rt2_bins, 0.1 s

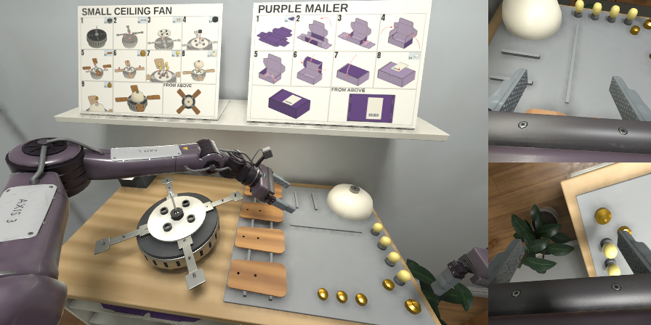R 434 -358 943, 0 0 -100, 0 100 0, 110. L 584 35 963, 22 -81 -55, -96 -27 1, 97. Base. Head 19 34. Camera 139 28 1379, 78 26 -56, 32 -95 0

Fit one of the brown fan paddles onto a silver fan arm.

0 128 128 128 128 128 128 0 149 126 123 120 125 127 31 128 128 128 128 128
